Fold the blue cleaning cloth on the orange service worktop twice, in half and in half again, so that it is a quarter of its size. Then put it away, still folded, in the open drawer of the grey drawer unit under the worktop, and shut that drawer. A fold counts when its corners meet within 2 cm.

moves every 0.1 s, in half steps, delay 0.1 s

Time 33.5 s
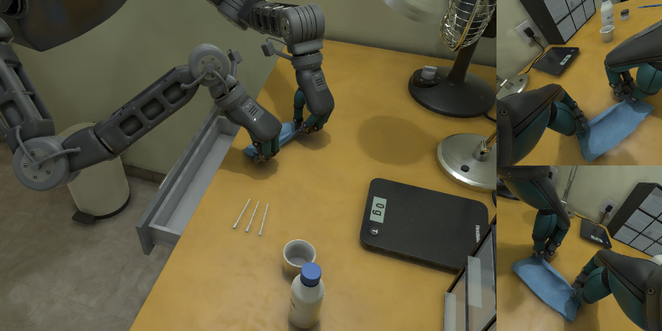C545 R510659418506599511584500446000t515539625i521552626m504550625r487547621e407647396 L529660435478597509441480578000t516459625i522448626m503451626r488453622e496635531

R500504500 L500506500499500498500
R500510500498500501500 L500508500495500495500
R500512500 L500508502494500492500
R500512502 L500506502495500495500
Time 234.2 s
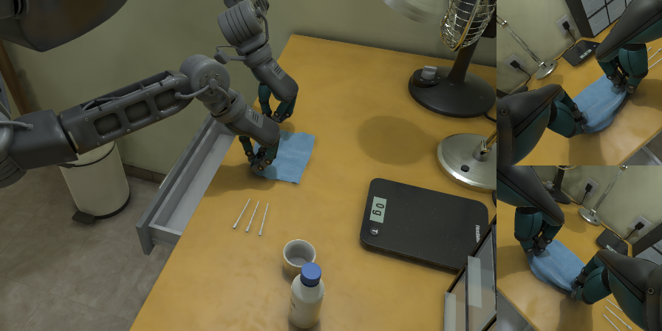C545 R506658411494600506599507489000t515538625i522550626m504549626r487547622e402615370 L514659438492600499411493546000t513462625i522451625m505454625r488453622e500632539

R514520495496498493500 L515518495498502489500
R516518493498498491500 L515516495498500491500
R514514495497500493500 L514514495497500493500
R509510496499502496500 L509510496
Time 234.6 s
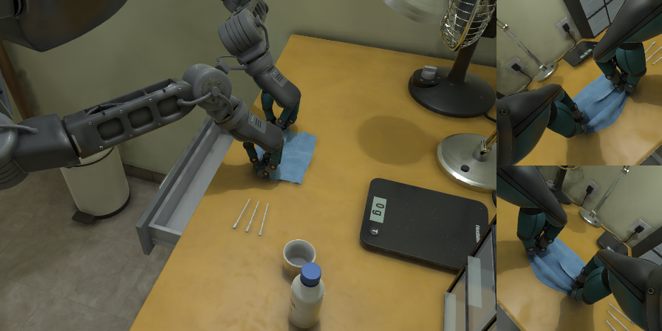C545 R509661410499600502599501490000t515538625i522550626m504549626r487547622e402617371 L517662437498600499412499547000t513462625i522451625m505454625r488453622e499633540

R504506499 L504506499499500498500
R500506498
hold
hold
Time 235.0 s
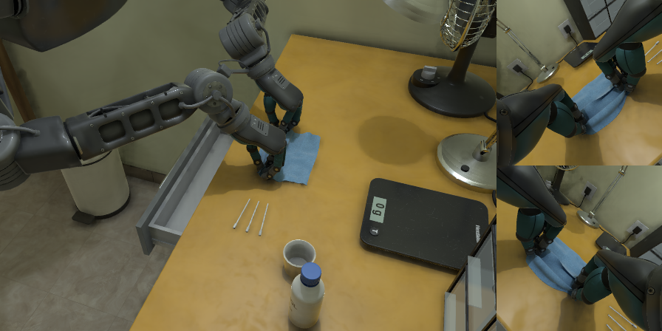C545 R510662409501600502599499489000t515537625i522550626m504549626r487547622e403618372 L518663437500600498412501547000t513462625i522451625m505454625r488453622e499633540

hold
Rt500509497i499496498m500500499r500504500 Lt502490497i499503499m499497500r499496501
Rt500495499i499511501m499514501r499517501 Lt502505499i499488502m499482503r499482502
Rt500481500i500523501m500524501r499526501 Lt502517500i500476501m499472502r499474501
Rt500477500i499526500m500529501r500526500 L500504500t502523500i500473500m500473500r501476499
Rt500478499i499523498m501522499r501514499 Lt501521499i499475496m501481498
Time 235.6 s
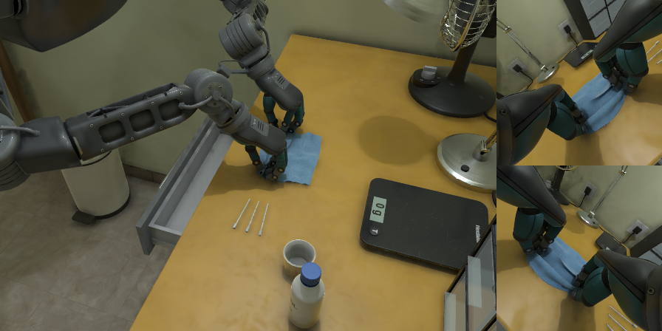C545 R510662409501600502599499489011t515533624i521558626m504559625r486563623e403618372 L518663437500600497412501547011t515467625i521443627m504439626r486437624e499633540

Rt500485498i499516497m500516498r501507499 Lt500510499i498482496m501489498r501493499
Rt500495500i500507499m500511499 Lt500506499i499493498m500495499
Rt500502501i500499501 Lt500504500i500501501m500499500
Ri500496502 Li501505502m500502501
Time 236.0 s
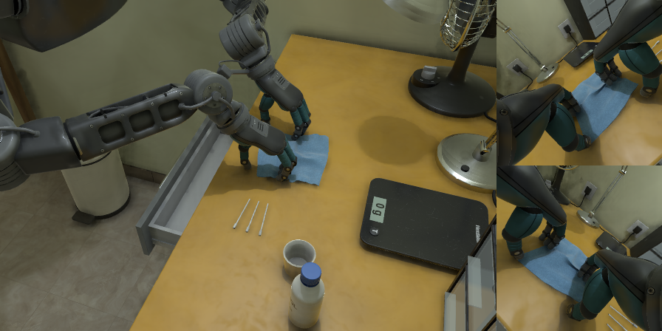C545 R510663409501600502599499489057t515510623i521583624m504582624r487578622e402618372 L518664437500600498412501547051t515484624i520417623m504419624r488422622e499633540

Rt499505500i500496501m500500501 Lt500497501i501501502m500499501r500501500
Rt499505500i500497500m500497501 Lt500490499i500502500m500500501
Rm500494501 Lt501485499i500504500m500501500
Ri501498500m500494501 Lt501487498i500506499m500502499r500502500
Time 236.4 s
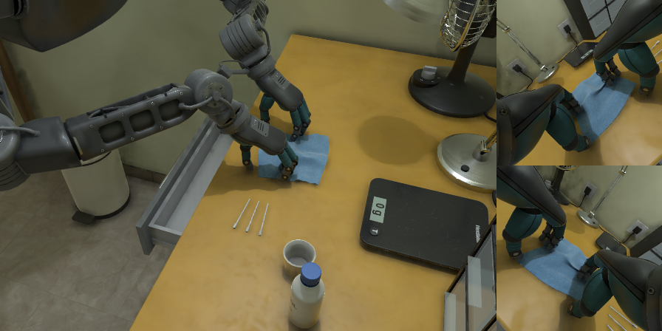C545 R510662409501600502599499489052t515515624i521580625m504584624r487579622e402618372 L518664437500600498412501547048t515483624i521420625m504420625r488422622e499633540

Rt500501500m500495501 Lt500494500i500504500m500503500r500503500
Rm500496501 Lt499499500m500503500r500504500
Lt499502501r500504500
Rt500499500i499501500 Lm500502500r500504500
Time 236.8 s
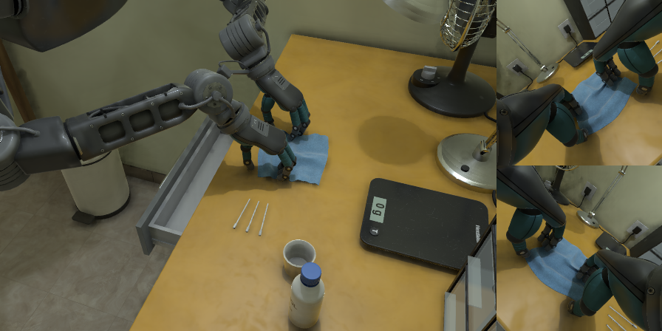C545 R510662409501600502599499489046t515516624i522578625m504578625r487579622e402618372 L518664437500600498412501547032t515471623i521425625m504423625r488426622e499633540

Lt500503500
Lt500502500
hold
Lt500502501
Rm499500500 Li500499500
Rm499501500
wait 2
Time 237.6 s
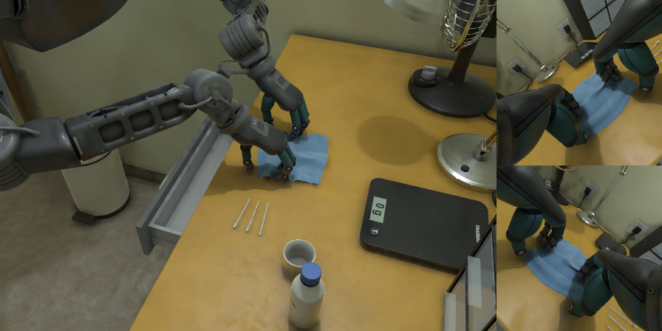C545 R510662409501600502599499489047t515516624i521578625m503577625r487579622e402618372 L518664437500600498412501547035t515474624i521425625m504424625r488429622e499633540

R498498501 L498496501
R498490501m500501501 L498488501
R502476499m501501501 L502474500
R507462496502500500500 L509462498498500501500t500505500i500501500m500501500r500497500
R516454492504500499500m500500499 L517454496t500509500i500497500m500497501r500492500
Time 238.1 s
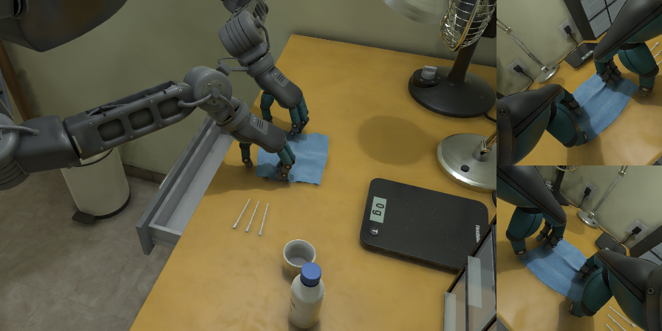C545 R510659409501600502599499489048t515516624i521579625m504579626r487579622e403616371 L518660437500600498412501547036t515475624i521425625m504424625r488429622e500632540

R522452487506500499500 L525452498495500503500
R522458487506500499500 L525458498495500505500t500505500e512478501
R519466490506500501500 L521468499495500503500
R512480495 L513480499498500501500
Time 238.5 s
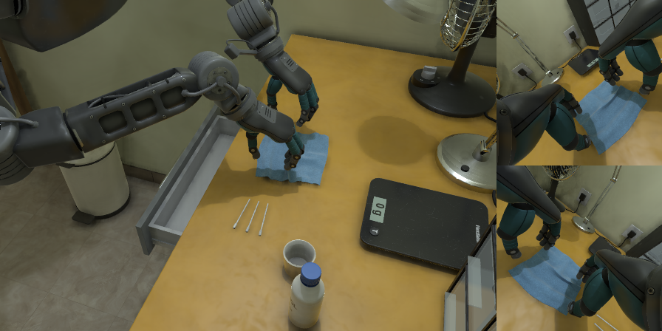C545 R514651407501600506599499489048t515516624i521579625m504578625r487579622e405614371 L522652436498600495412500547047t515484624i521422625m504422626r488422622e501629539

L504492499
hold
hold
hold
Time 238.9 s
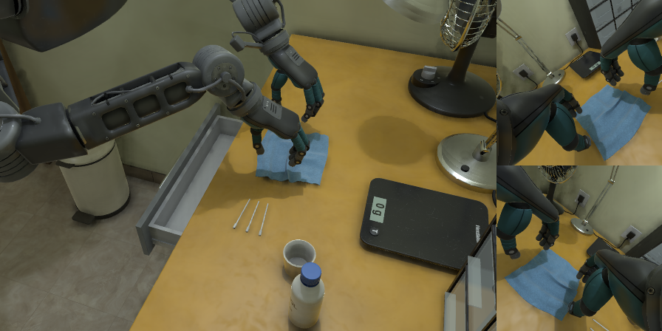C545 R515648406501600507599500489048t515516624i521579625m504578625r487579622e407613372 L524649436497600494412500547047t515484624i521422625m504422626r488421622e502627539

hold
R502506499t500508500i500492500m500492500r500491500 L500506498t500498500m500501500r500504500
R506512499500500498500t501504500i500498500m500499500r500495500 L503512497500496500500t501491499i500504500m500503499
R511520498t501514498i500493499m500497500r500495500 L507520496498494500500t500497500m500504500
R513526499501500496500t500504500i500495500m500496500r500495500 L510526492499492498500t500492499i500505500m500503499
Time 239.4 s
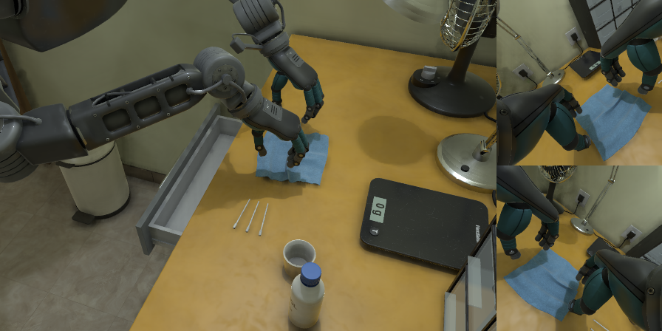C545 R516649406501600507599500489039t515520624i521574625m504574625r487573622e407613372 L524651436497600494411500546044t515482624i521422625m504423625r488424622e502628539

R515530499t500503500m500496500e503508505 L510530492499492498500t500501500i500499500m499500500
R513532499t500500501i500496501m500496501e503506505 L508530492499492498500t500502500i500500501m500501500
R511530498500500498500t500502500i500499500m501500500 L505532495499494498500i500499500
R506530499t501514497i500492498m500496499 L503530497498496500500i500501500m500501500
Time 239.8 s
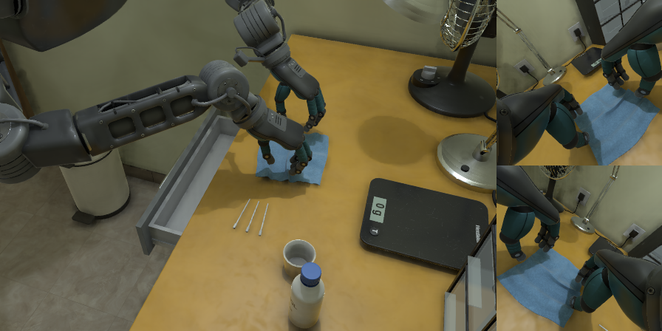C545 R519655406503600507599498489030t515525624i520569626m504571625r487568622e408615373 L526656434499600492409502541038t515478624i521425625m504425625r488425622e500630538

R502530500t499500500i500499500m500499500 L500528498
R500526500t500505498i500496499m500497499 L500526500
R500520500t499493502i501503501m500499501 L500520500
R500512500t500496501m500499500 L502512500
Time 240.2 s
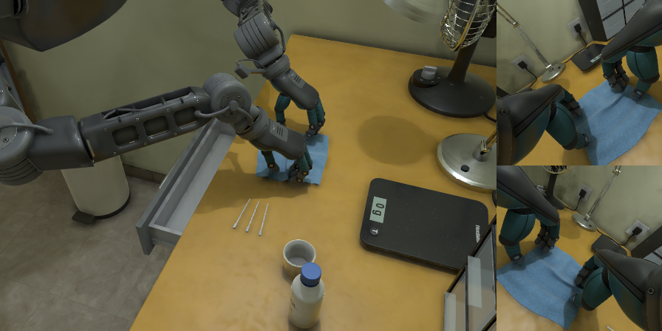C545 R520661406503600508599498489021t515531623i520565625m504569625r487568622e408618374 L526662434499600492408502539039t515480624i521426625m504426625r488425622e499632538

R500506500
Rt500497500i500501500 L500504500
Rm500501501
Rt500497501 Lt500500501
Rt500497501 L498502501
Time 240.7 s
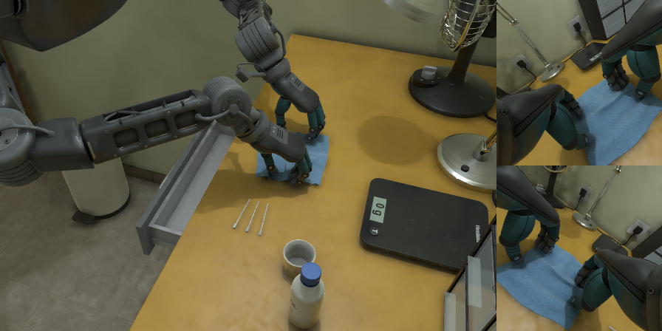C545 R520662406504600508599497489024t515528624i521567625m504567625r487568622e407618374 L527664433499600492408502539040t515481624i521426625m504426625r488425622e499633538

Rt500497501 L498498501
L500492502
L502486499
Rt500497501 L505486497
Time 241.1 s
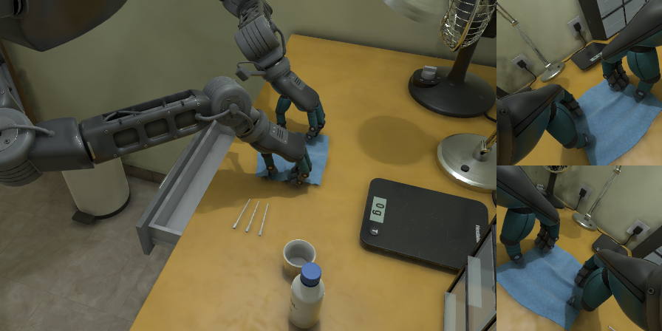C545 R520662406504600508599497489025t515527624i521567625m504567625r487568622e407618374 L527662434499600492408502539040t515481625i521426625m504426625r488425622e499632538

Rm500502501 L507498497
Rt500497500 L506510499
L502516500
L498514500
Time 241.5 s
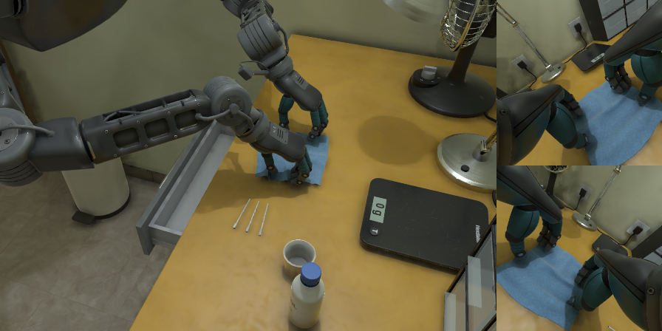C545 R520662406504600508599497489026t515526624i521567625m504567625r487568622e407618374 L528662433499600492408502539040t515481625i521426625m504426625r488425622e499632537

Rt499497500
Rt499498500 Lt500500499
hold
Rt500499501
Rt500500501i500498500m500499501r500497500 L500504502t501498500i500502500m500502500r500503500
Rt500505500i500495500m500496500r500494500 Lt501496500i500505500m500505500r500506500
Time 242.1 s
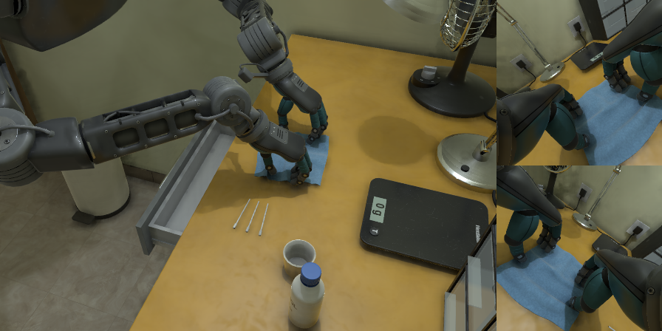C545 R520662406504600508599497489027t515525625i521567625m504567625r487568622e407618374 L528663433499600492408502539040t514481624i521426625m504426625r488425622e499632537

R498510500t500506500m500495500r500494500 L500506502i500505500
Rt500507500i500495500m500495500r500494500 Lt500496500i500505500m500504500r500506499
Rt500506500i500495500m500495500r500494500 Li500505500m500504500r500506500
Rt500506500i500495500m500495500r500494500 Lt500497500i500505500m500504500r500506500
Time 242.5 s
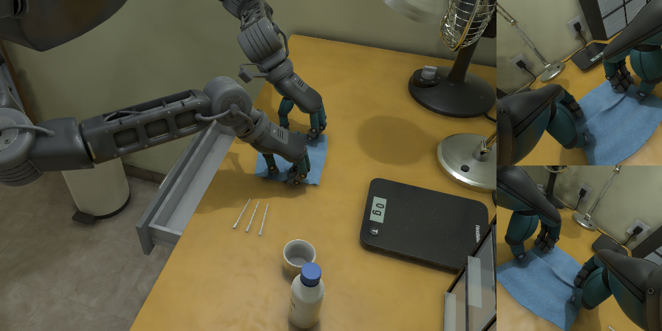C545 R520662406504600508599497489016t515530625i521561625m504561625r487560622e408618374 L528664433499600492408502539031t515478624i521432625m504432625r488433622e499632537

Rt500506500i500495500m500495500r500494499 Lt500501500i500505500m500504500r500505500
Rt499506500i500495500m500496500r500494499 Li500505500m500504500r500506500
R496508501t499506500i500494500m500496501r500494500 Li500505500m500504500r500506500
Rt499506500i500494500m500496501r500495500 Li500505500m500504501r500505500
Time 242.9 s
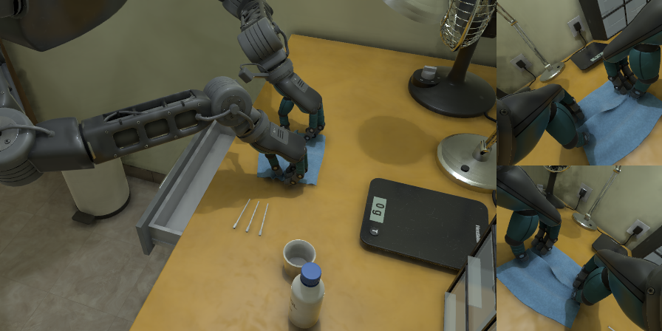C545 R520662406504600508599497489003t515537625i521555626m504555625r487553621e408618374 L528664433499600492408502539025t515478624i521438626m504437625r488440622e499632537

Rt500507499i500494499m500495500r500495500 L498504501i500506500m500504501r500506500
Rt500508499i500493498m500494500 Li500506500m500505500r500506500
Rm500494499 Li500506500m500505500r500506500
Rt500507497i499495498m500499499 Li500506500m500505500r500506500
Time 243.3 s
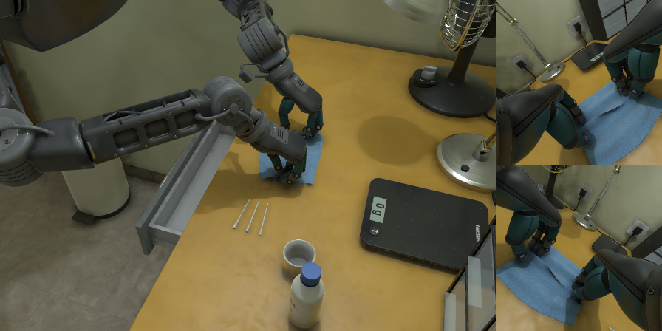C545 R520662406504600508599497489000t515539626i522551626m504550626r487547622e407618374 L528663433499600492408502539019t515478624i521445626m504443625r488447622e499632537

Rt500513495i498493497m500498498 Li500506499m500505500r500505500
Rt501515494i499493497m500497498 Li500506498m500505500
Li500504499m500504501
Rt501514496 Lm500504500
